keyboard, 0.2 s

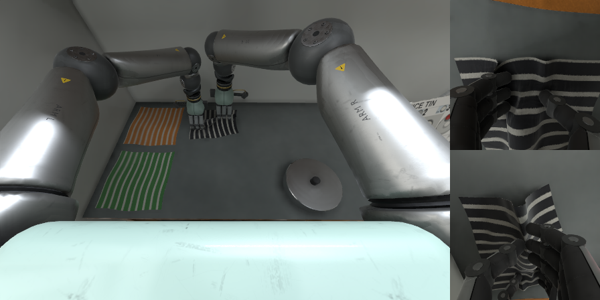R -2 514 516, 0 100 -1, -4 -1 -100, 0, tips 0 -9 144, 23 10 147, 0 8 145, -23 10 147. L -130 574 519, 0 100 -2, 2 2 100, 37, tips 0 28 145, 23 -26 147, 0 -27 147, -23 -27 146. Base. Head 0 58. Camera 1372, 0 85 53, 100 0 0

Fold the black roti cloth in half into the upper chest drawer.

L> f1 s1 x1
